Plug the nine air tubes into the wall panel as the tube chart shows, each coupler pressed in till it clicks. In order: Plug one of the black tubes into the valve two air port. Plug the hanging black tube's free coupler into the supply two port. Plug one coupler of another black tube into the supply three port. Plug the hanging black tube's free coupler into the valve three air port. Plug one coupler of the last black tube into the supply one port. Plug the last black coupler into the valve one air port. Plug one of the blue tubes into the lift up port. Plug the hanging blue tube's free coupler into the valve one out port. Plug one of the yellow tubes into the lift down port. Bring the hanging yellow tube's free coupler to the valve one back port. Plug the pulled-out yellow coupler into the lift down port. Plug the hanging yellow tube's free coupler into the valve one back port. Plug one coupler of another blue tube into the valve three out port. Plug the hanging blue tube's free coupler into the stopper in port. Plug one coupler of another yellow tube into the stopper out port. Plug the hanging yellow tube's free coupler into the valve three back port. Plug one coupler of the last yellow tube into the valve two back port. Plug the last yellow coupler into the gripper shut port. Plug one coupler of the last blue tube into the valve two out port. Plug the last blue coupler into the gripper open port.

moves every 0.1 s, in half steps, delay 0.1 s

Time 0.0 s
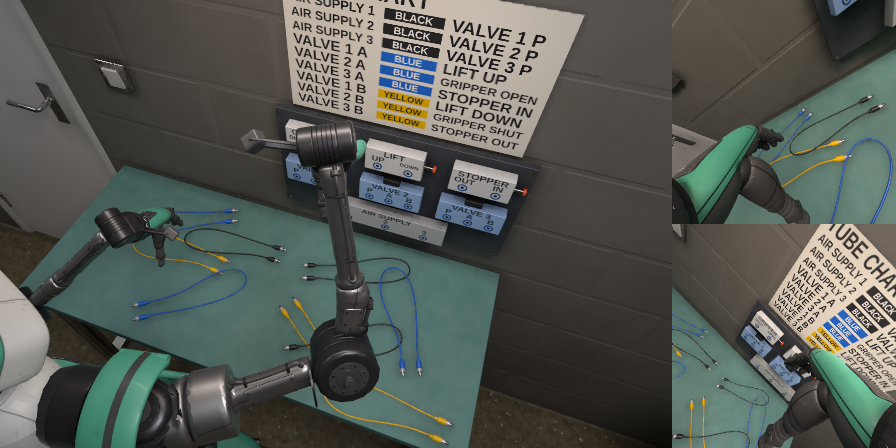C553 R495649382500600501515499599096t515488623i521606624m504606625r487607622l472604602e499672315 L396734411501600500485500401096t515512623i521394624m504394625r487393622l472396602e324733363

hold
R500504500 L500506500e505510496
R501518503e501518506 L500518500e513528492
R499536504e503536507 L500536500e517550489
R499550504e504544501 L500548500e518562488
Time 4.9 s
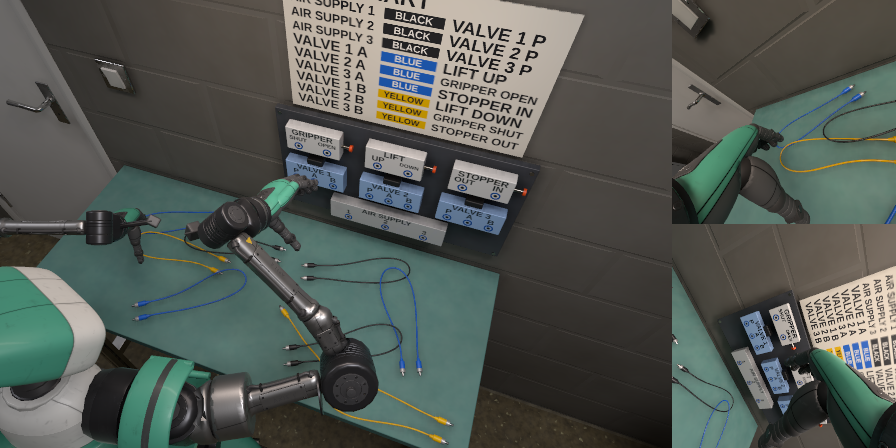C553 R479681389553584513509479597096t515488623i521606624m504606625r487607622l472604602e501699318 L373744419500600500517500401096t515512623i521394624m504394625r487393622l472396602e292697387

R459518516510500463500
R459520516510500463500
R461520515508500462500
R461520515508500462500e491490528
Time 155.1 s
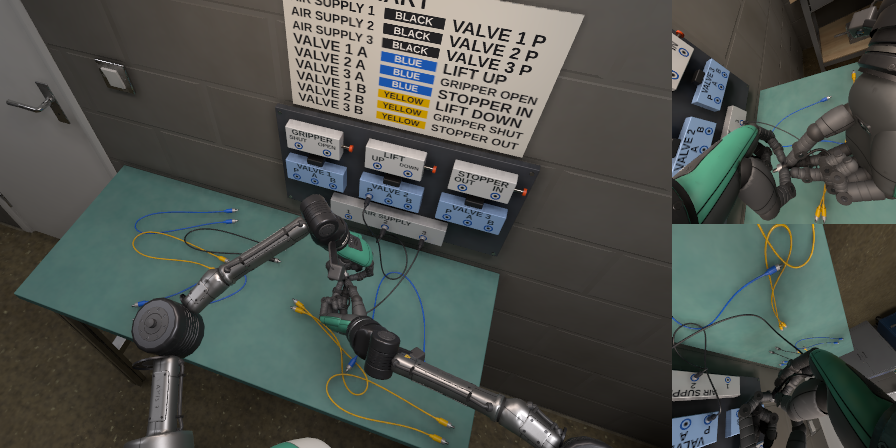C553 R501715370497505600442581494002t514540624i524561626m506554627r490540561l479540555e581676275 L501719375472596496406472481001t518465604i520441608m507455563r490457556l478458550e423693336

Rl500500498 Lt500508501i499493500m500501505r500501502l500501501
Rr500501497l500501498 Lt499510502i498494500m500501506r500502506l501502505
Lt499511504m499500507r500502504l500502504
Lt499509504m499500506r500503504l501501506
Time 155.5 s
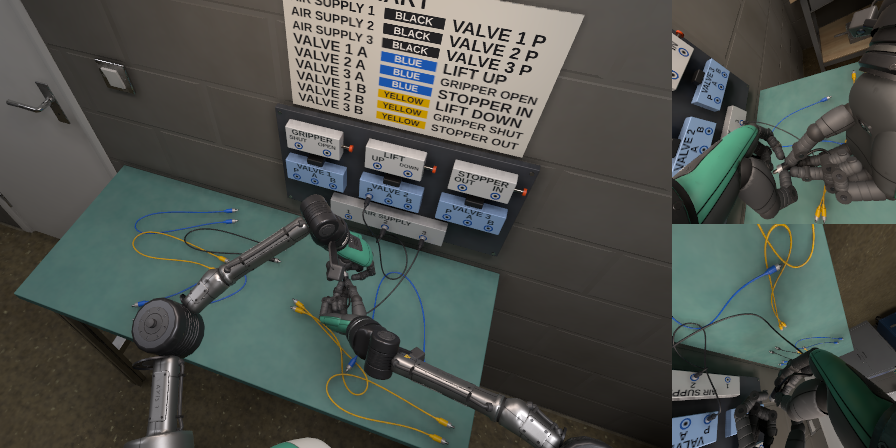C553 R501715370497505600441581494002t515541624i524561626m507554627r490540558l479540553e581676275 L501719375472596496406472481009t518470604i519435608m507456567r490458558l478459552e423693336

Rt501508497r499501499l500501499 Lt499507504m500500505r500502504
Rt501506498i499494498m499496498 L499500502t500500501l501500504
R517502504500504500500t501505498i499495498r500502499 L503488514t500495499m500500502l500500502
R544504510500510500500r500501500 L507472529r500500502
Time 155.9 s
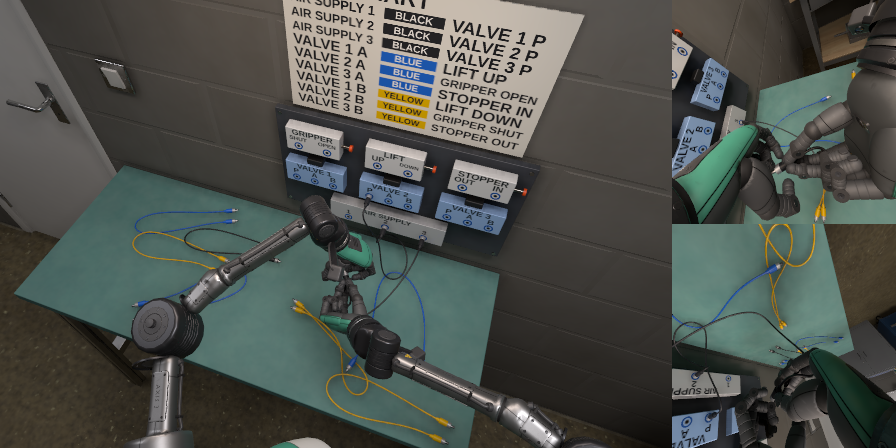C553 R502715371497505600441581494000t514540624i524561626m506549624r490542557l478541552e581676275 L501719375472596496406472481018t517478608i518433608m506456573r490461564l479460558e422694336

R571506515502518501500t501503499i499497499m500499500r500500501l501500501 L484468540
R587506521503522499500r500499502l501499502e525504476 L444476542r500499501
R591506521503524499500r500499502 L421492522497500501500t500499500r500499501
R590504523504524498500i500499500m500498499r500500502 L426508490493500500500e439512494
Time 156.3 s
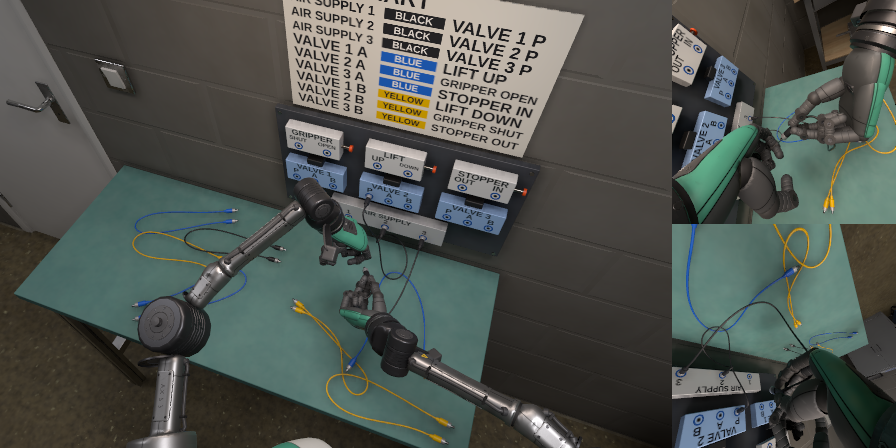C553 R516716374508504600441581502000t515540623i523558625m506549625r490542558l479541552e585677272 L497714383472596496406472481013t517473606i518433608m506456574r490461565l479461559e424692336

R593506522503524499500l500500501 L434518466491500499500e428514489
R595504523503524499500 L436524458488500500500e426518485
R592504531503524499500r500500501 L440522461488500500500
R583506545503520499500 L445522464488500500500
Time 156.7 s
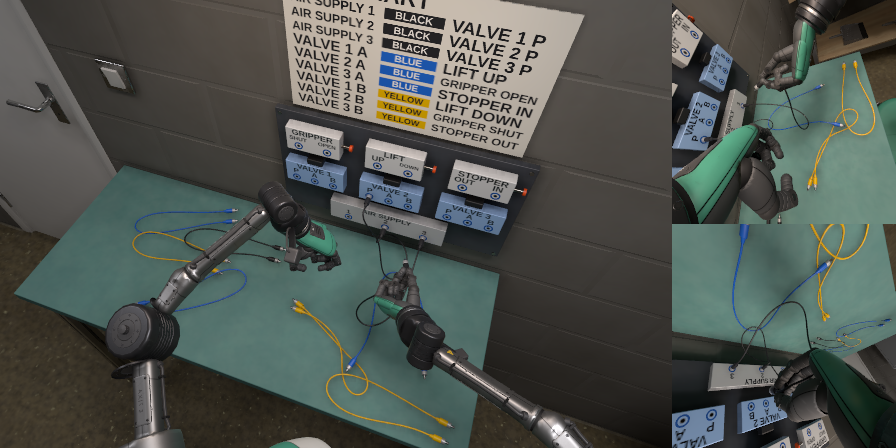C553 R536717379525501597443581514000t515540623i523558625m506549625r490542559l479541554e590680268 L481717378473596491406472483012t517472606i518433608m506456574r490460566l479461559e410695334

R567498565503512499500 L460512474
R547502581e474504536 L482506488494500501500
R533500577500502500500t500503499i500499500e467500540
R521498559t501504499i500498500m500497499r500500499
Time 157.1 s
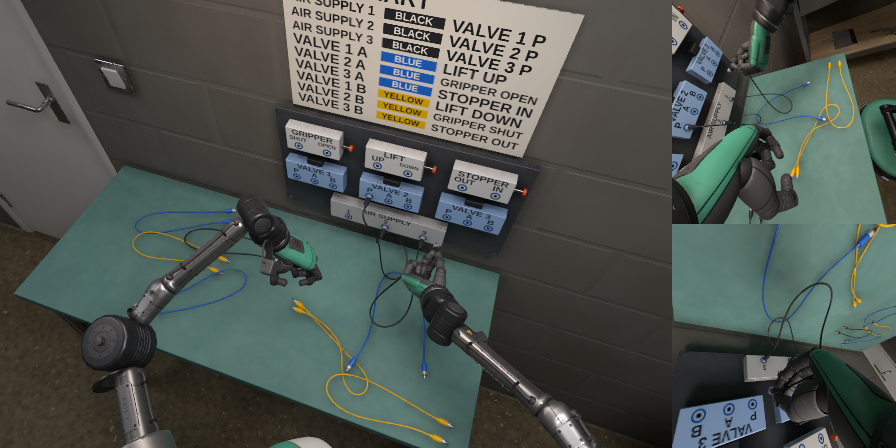C553 R552718392535500594445581520000t515540623i523558625m506549625r490542560l478541554e588683272 L473720373473595486406471485012t517472606i518433608m506456574r490460566l479461559e401698331

R512502536t501505498m500497498r500500498l500500499
R506498520t501506498i499498499l500501498
R502500508t500503499i499499499m500498499r500501498 L499498497
Rt500502500r499500500l501500500
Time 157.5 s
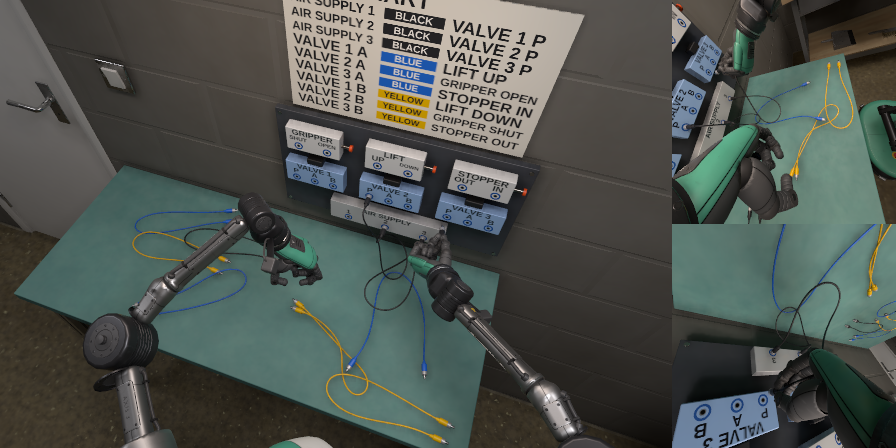C553 R556718401535501594445581520000t515541623i524557625m506549625r490542558l478541553e584683277 L473720373473595485406470485012t517472606i518433608m506456574r490460566l479461559e401697331

Ri500499500r500500501l501499501
R498498499r500499502
Rl500499501
hold
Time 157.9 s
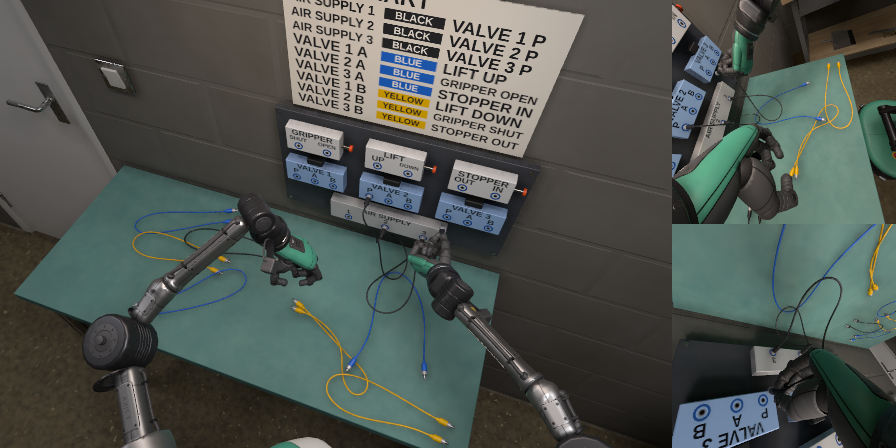C553 R556718401535500594445581520000t515540624i523557625m506549625r490542559l479541553e584683277 L473720372473595485406470485012t517472606i518433608m506456574r490460566l479461559e401697331

Rt500503499l500500501
hold
hold
hold
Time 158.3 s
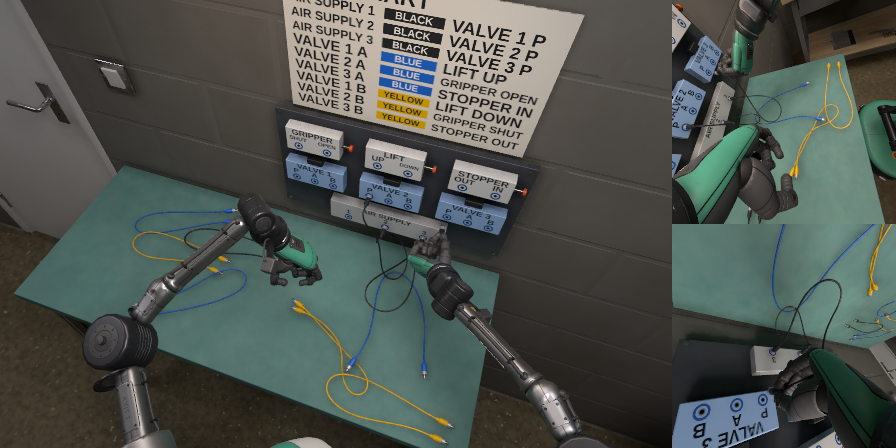C553 R555718401535500594445581520000t515540624i523557625m506549625r490541560l478540554e584683277 L473720372473595485406470485012t517472606i518433608m506456574r490460566l479461559e401697331

hold
hold
hold
hold
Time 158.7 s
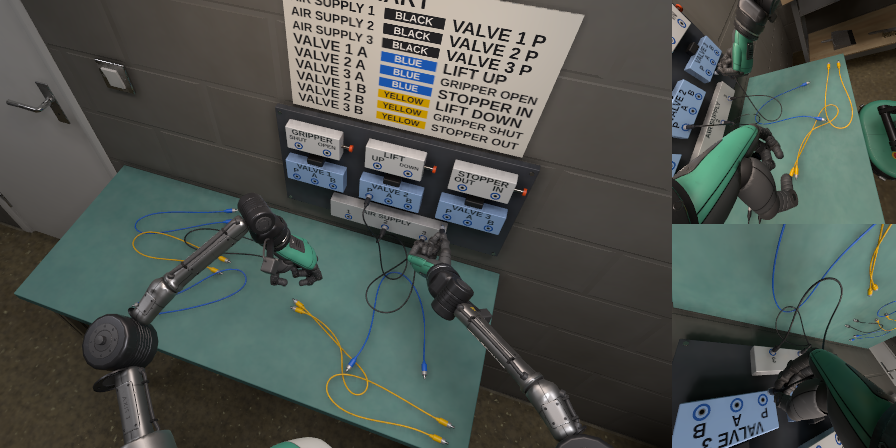C553 R556718401535500594445581520000t515540624i523557625m506549625r490541560l478540554e584683277 L473720372473595485406470485012t517472606i518433608m506456574r490460566l479461559e401697331

R502500501506502499500
R501498503509504497500
R499498504512506496500
R499498504513506494500
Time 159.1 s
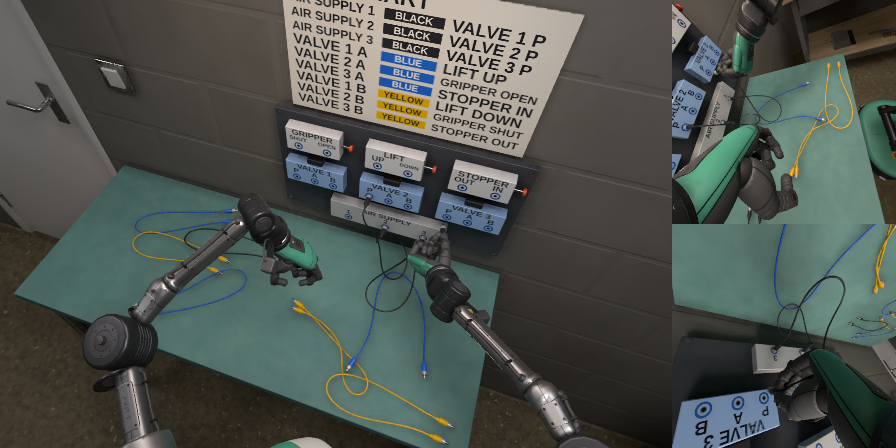C553 R556718401536497593446581524000t515540624i523557625m506549625r490541560l478540554e584684277 L473720372473595485406470485012t517472606i518433608m506456574r490460566l479461559e401697331

R501498503513506494500
R501498503509504497500
R502498501506502499500
hold
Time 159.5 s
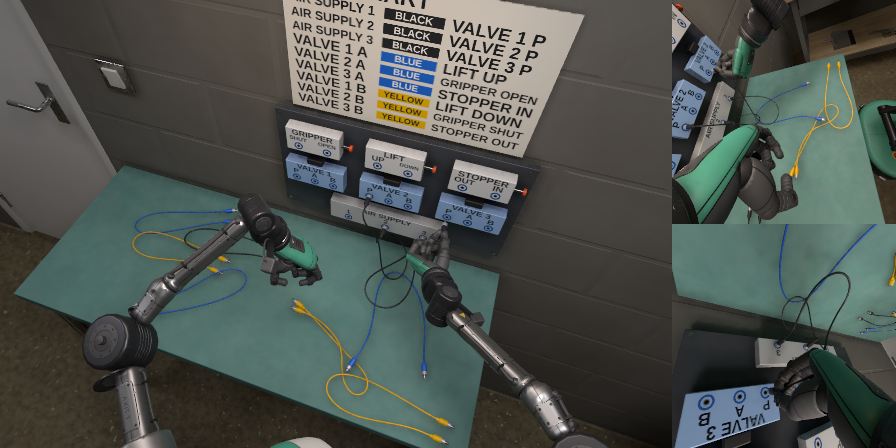C553 R556717402540488591450580533000t515540624i523557625m506549625r490541560l478540554e584687278 L473720373473595485406470485012t517472606i518433608m506456574r490460566l479461559e401697331

hold
hold
hold
hold
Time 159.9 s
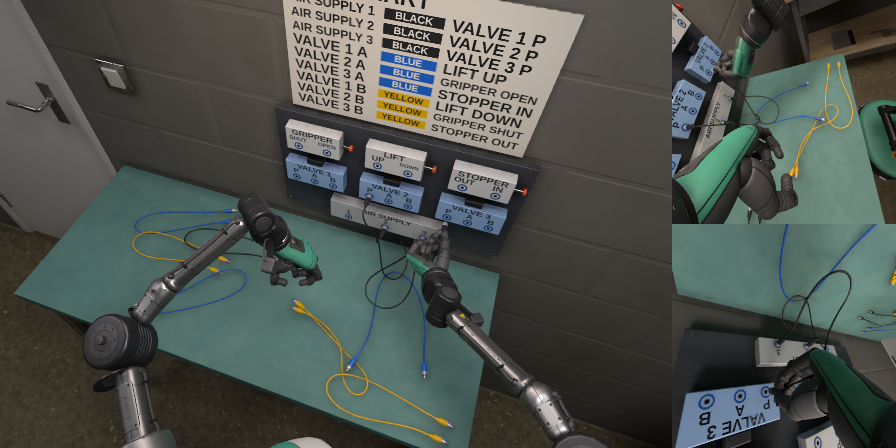C553 R556717402540487591450580534000t515540624i523557625m506549625r490541560l478540554e584687278 L473720372473595485406470485012t517472606i518433608m506456574r490460566l479461559e401697331

hold
R503500502501500498500
R508500505t500505498i500498499m500497498
R506500509503498499500t500506498m500496498r500501499l500501499
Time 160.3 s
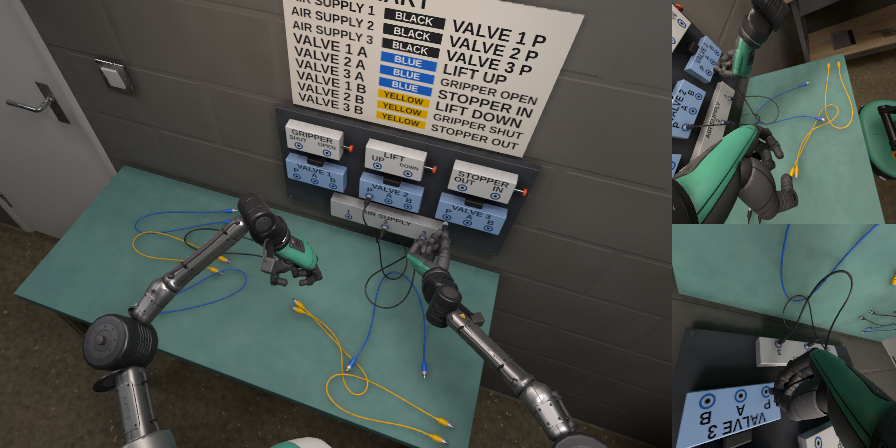C553 R557717403540486591451580534000t515540624i523557625m506549625r490541560l478540554e584688278 L473720372473595485406470485012t517472606i518433608m506456574r490460566l479461559e401697331

R502498511r500501498l500501498
R500498512500500500500
R497498512r500501498
R501500513l501500499
